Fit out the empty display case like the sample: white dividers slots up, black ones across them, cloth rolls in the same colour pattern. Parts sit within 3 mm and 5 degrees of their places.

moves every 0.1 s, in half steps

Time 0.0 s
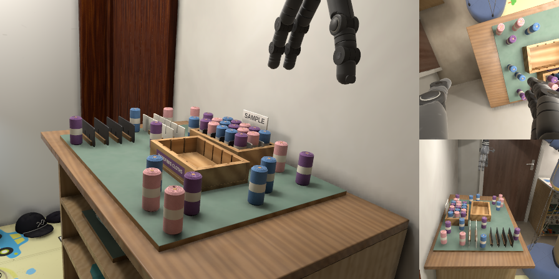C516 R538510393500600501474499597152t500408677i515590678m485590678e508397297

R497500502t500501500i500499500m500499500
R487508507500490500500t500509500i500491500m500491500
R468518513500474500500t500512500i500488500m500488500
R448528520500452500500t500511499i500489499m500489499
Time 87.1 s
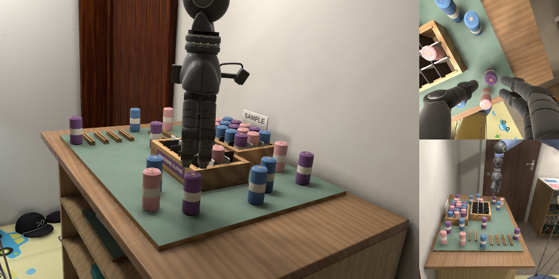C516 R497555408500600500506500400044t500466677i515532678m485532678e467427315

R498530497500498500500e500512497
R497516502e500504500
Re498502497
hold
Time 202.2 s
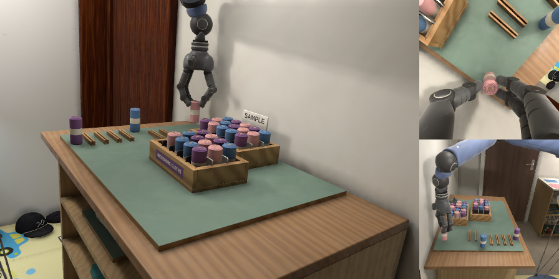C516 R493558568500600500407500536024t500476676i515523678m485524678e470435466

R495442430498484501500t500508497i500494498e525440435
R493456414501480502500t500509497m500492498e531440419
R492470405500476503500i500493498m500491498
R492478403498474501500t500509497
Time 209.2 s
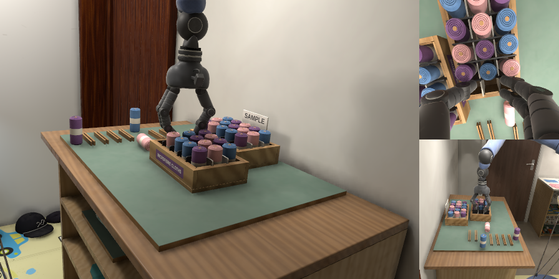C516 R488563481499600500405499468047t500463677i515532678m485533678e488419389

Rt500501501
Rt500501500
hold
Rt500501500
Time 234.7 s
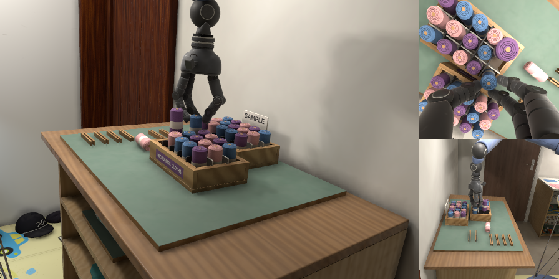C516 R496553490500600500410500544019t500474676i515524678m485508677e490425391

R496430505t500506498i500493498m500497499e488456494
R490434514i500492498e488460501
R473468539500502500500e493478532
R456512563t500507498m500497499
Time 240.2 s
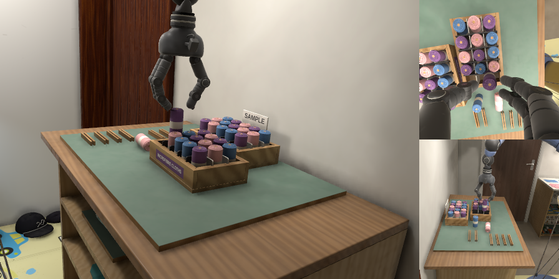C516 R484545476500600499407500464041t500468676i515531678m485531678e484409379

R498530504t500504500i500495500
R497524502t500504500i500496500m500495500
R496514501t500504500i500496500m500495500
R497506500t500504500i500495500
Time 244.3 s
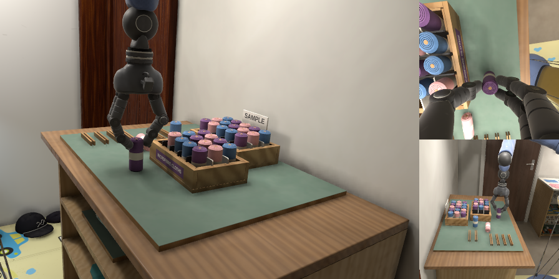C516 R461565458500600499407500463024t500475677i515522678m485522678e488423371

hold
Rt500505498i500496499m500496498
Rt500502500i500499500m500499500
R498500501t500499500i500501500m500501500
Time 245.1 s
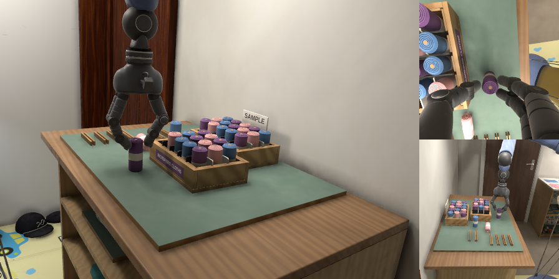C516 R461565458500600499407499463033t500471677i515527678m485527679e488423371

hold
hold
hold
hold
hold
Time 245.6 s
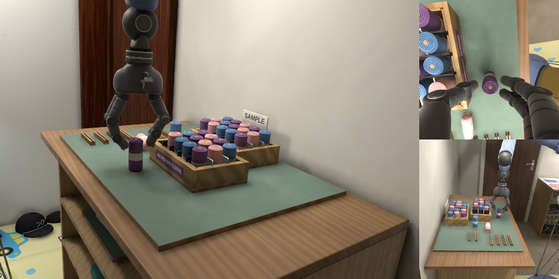C516 R461565458500600499407499463044t500466677i515532678m485533679e488423371

R498482501
R500462503500494500500m500499500
R515448511500468500500e485452486
R532444521500442500500e484448492
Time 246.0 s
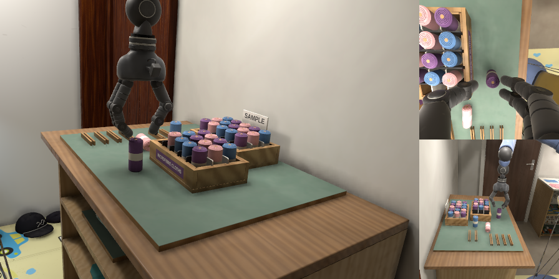C516 R464556459500600499415500447044t500466677i515532678m485533678e486417369

R547462528501428502500e487458502
R555486532501424502500e492474513
R560502533500436500500e498488518
R558510533502454499500e502498520
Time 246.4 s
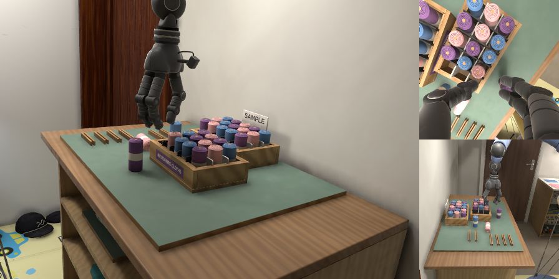C516 R477553466499600499452499412044t500466677i515532678m485532678e485412373

R539518524502474499500
R515524511
R501520502
hold
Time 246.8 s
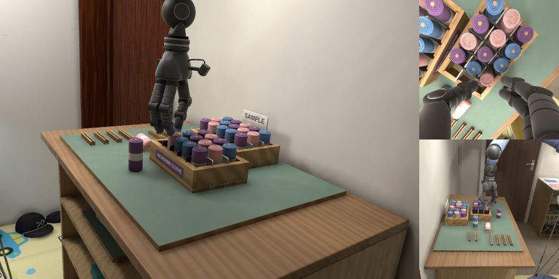C516 R481557468499600500459500409044t500466677i515532678m485532678e486414376

hold
hold
R497502502500498500500
hold
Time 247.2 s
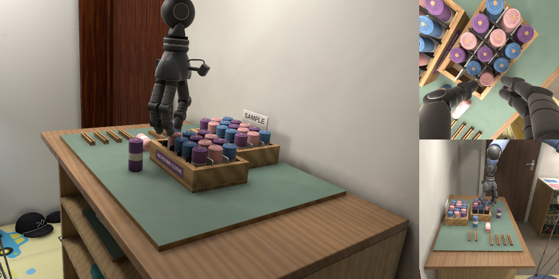C516 R481557468499600500459500409044t500466677i515532678m485532678e486414376

hold
R499502508499502498500
R496504515
R496510512
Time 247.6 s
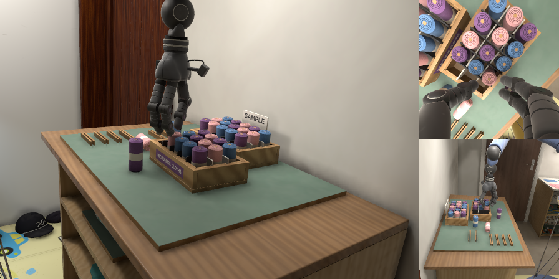C516 R481558470500600500459500409044t500466677i515532678m485532678e486414378

R498514504499500498500
R497516500
R497516500
R498514501
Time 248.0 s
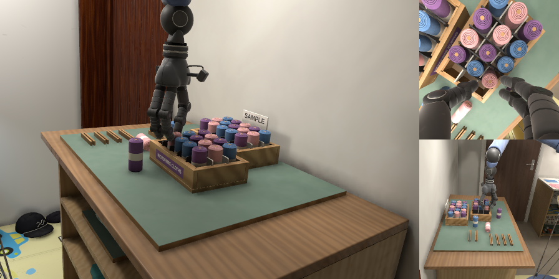C516 R481561470500600499459499409044t500466677i515532678m485532678e487417379

R497512502
R497508502
R498506501
hold
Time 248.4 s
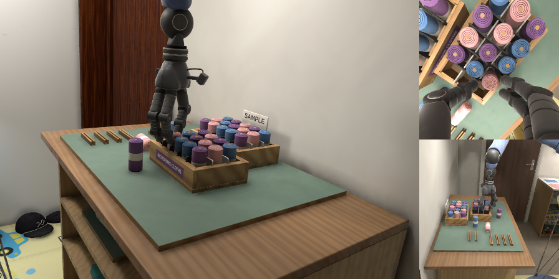C516 R481563470500600499459499409044t500466677i515532678m485532678e488418380

hold
hold
Rt500506500i500495500m500494500
hold
Ri500495500m500494500
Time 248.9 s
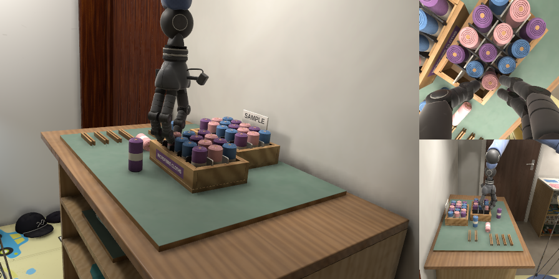C516 R481563470500600499459500409035t500471677i515529678m485527678e488418380

Rt500505500i500495500m500495500
Rt500501500i500499500m500499500
Rt500504499i500497499m500497499
Rt500506498i500496499m500495498
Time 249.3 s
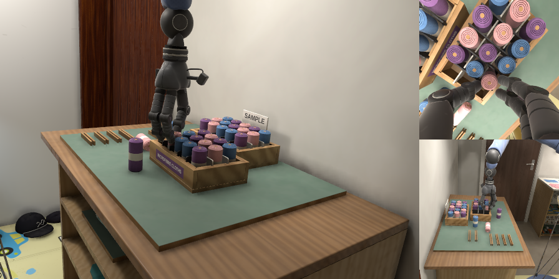C516 R481563470500600499459500409028t500474676i515526678m485524678e488418380

Rt500507497i500495498m500494498
Rt500506498
Ri500493498m500497499
hold
hold
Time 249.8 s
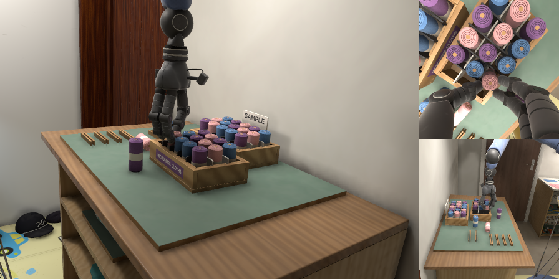C516 R481563470500600499459499409023t500477675i515526678m485518676e488418380

R496496501m500499500
R496494501
R497496500t500505499
R498498497
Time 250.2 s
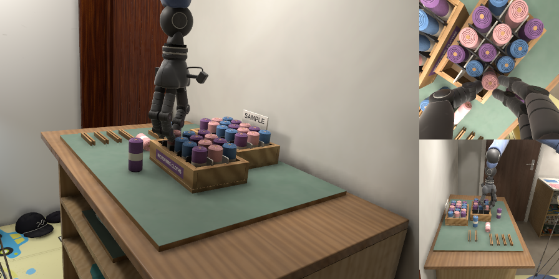C516 R481562470501600499459500409023t500477676i515526678m485518676e487418379

R498502497
R497506500
R498506501
R498506501
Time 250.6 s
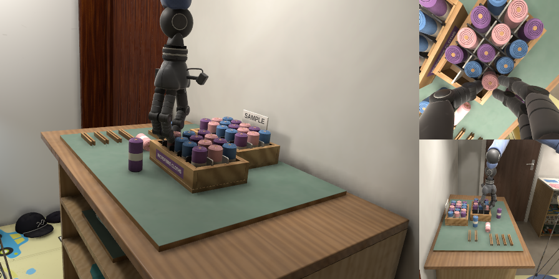C516 R481563469500600499459500409022t500477676i515526678m485518676e487418379

Rt500504499
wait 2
Rt500502499i500496499
Rt500501500i500500501
Rt500499500i500502500m500502500
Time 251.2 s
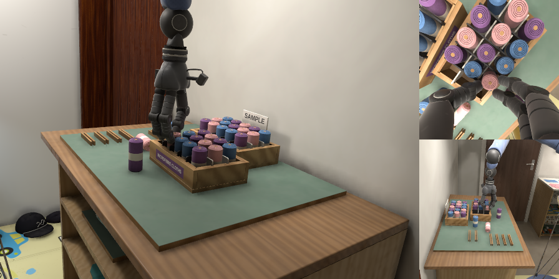C516 R481563469500600499459500409023t500476676i515527678m485518676e488418379

Rt500497500i500503500m500503500
Rt500496500i500504499m500505500
Rt500492500i500507500m500510501
Rt500493500i500504500m500510501
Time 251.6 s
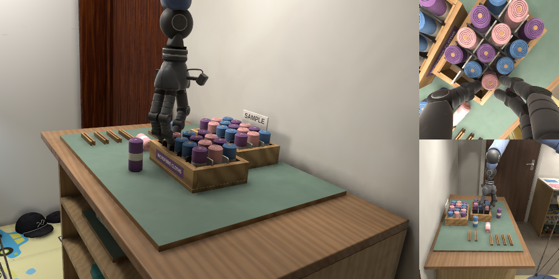C516 R481563469500600499459500409033t500472676i515531678m485523676e488418379

Ri500501500m500509501
Rm500505501
Rt500499500m500503501
hold
hold
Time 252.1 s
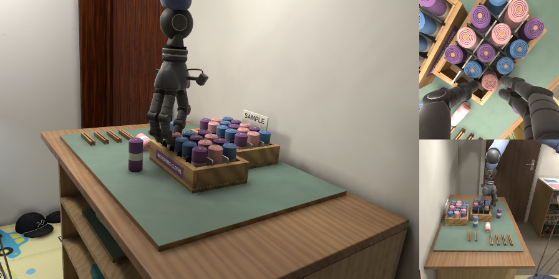C516 R481563469500600499459500409043t500467676i515533678m485532678e488418379

R497482502m500501500
R500462503500506500500e489470488
R513458511500536500500e490474490
R526464519500568500500e496488491
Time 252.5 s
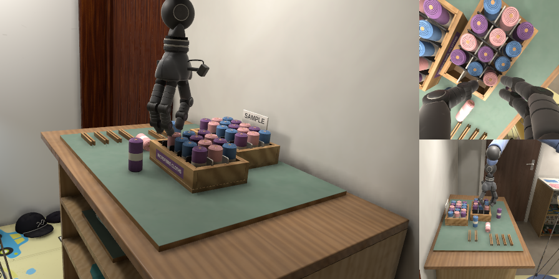C516 R482556470500600500448500415043t500467676i515533678m485532678e486414378

R532478521500582500500
R535490522500588500500
R533498523499590498500
R533498523499590498500e507520510
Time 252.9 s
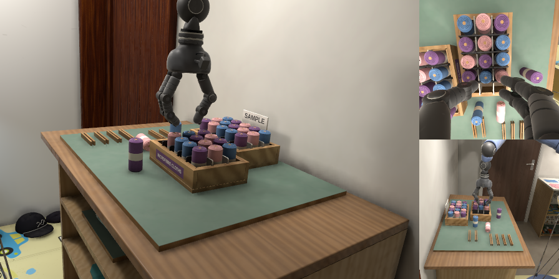C516 R490553475500600500406500465043t500467676i515533678m485533678e487418378

R533498523499590498500e506518508
R537496525499588498500e507522510
R539504527500576497500e508526514
R540512525500558497500e507524517
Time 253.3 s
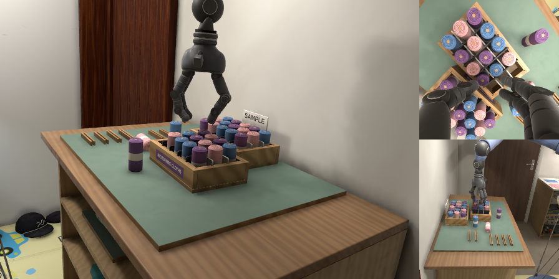C516 R499553480500600499404500529043t500467676i515533678m485533678e489424381

R526520516500532500500
R507524507
R498516504
hold
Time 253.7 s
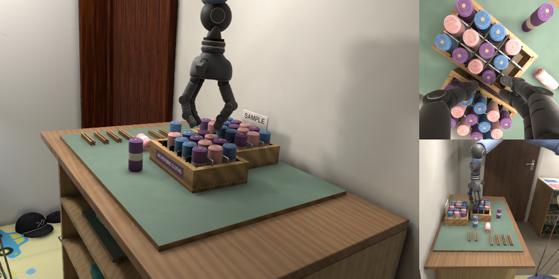C516 R503557482499600499410500543043t500467676i515533678m485533678e490428384

R496500501
hold
hold
hold
R500504497
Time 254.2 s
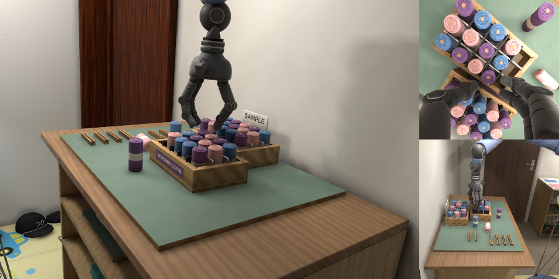C516 R502557482500600500409500542043t500467676i515533678m485533678e490428383

R500508493502500499500
R498512494
R497514500
R498516501
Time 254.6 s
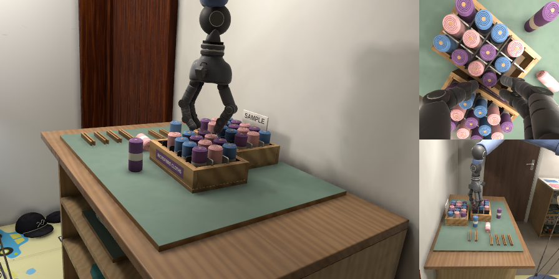C516 R503559481500600500409500542043t500467676i515533678m485533678e490429382

R498516501
R498514501
R498512501
R498508501
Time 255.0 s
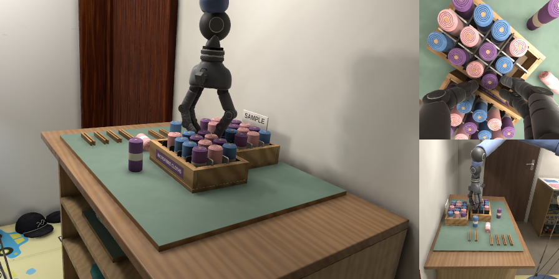C516 R503562481500600500409500542043t500467676i515533678m485533678e491431382

R496504501
R496504501
R498502501
hold
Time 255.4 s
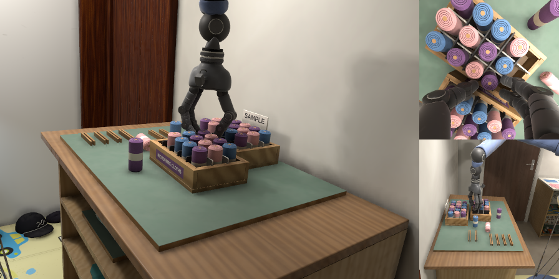C516 R503563481500600500409500542043t500467676i515533678m485533678e491432382

hold
Rt500503500i500497500m500496500
Rt500504500i500491500m500495500
Ri500496500
Rt500504500i500496500m500495500
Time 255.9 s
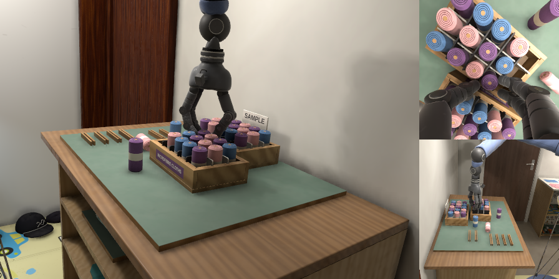C516 R503563481500600500409500542035t500470676i515527678m485528678e491432382

Rt500504500i500496500m500495500
Rt500504500
Rt500501500i500499500m500499500
Rt500503499i500498499m500498499
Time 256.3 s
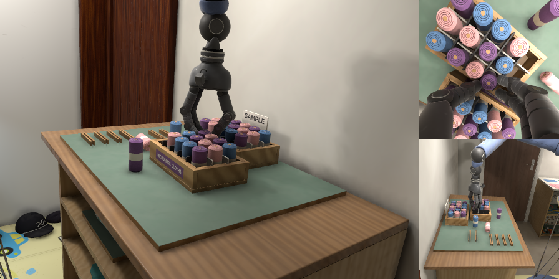C516 R503563481500600500409500542029t500473676i515525678m485524678e491432382

Rt500505499i500496499m500496499
Rt500506498i500495498
Rt500506498i500494498m500496499
Ri500493498m500497499
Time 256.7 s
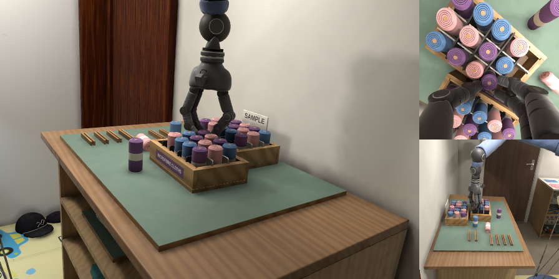C516 R503563481500600500409500542025t500475676i515525678m485520677e491432382

Rt500505499
Ri500492498
hold
Rm500499500
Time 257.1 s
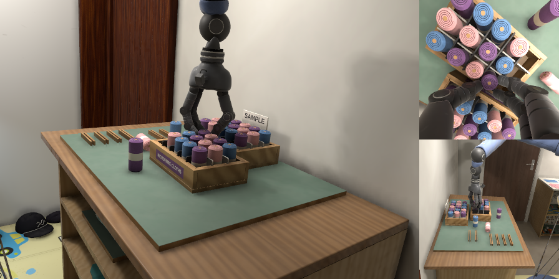C516 R503563481500600500409500542024t500476676i515525678m485519676e491432382

R497496502
R496494501
R496494501
R494498502
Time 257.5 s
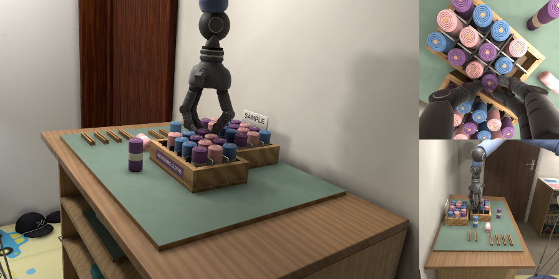C516 R502562481500600500409500542023t500476676i515525678m485518676e491431382

R495502503
R497506502
R498506501
R498506501
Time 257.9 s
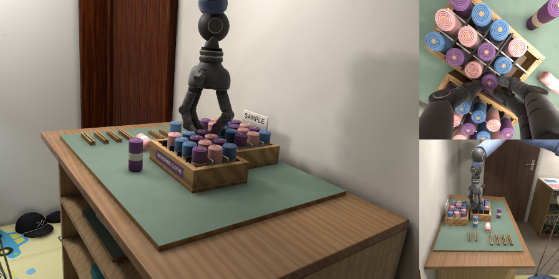C516 R502563481500600500409500542023t500476676i515525678m485518676e491432382

hold
hold
hold
Rt500503499i500496499
